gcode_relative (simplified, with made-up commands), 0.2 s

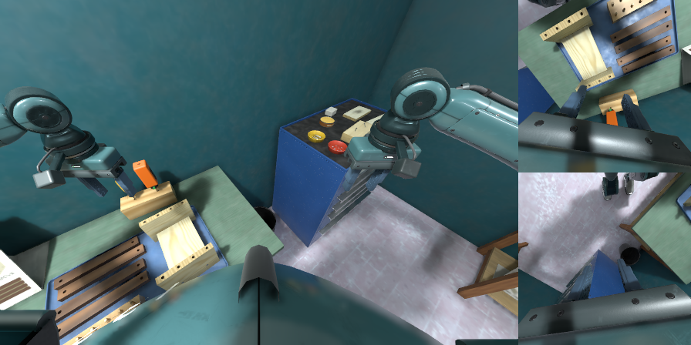R 378 -237 334, 1 0 -100, -1 100 0, 46. L 380 353 308, 1 0 -100, 0 100 0, 64. Base. Head 0 45. Camera 111 0 643, 71 0 -71, 0 -100 0

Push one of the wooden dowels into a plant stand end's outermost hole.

M100 (base) -0.1 0.0 0.1
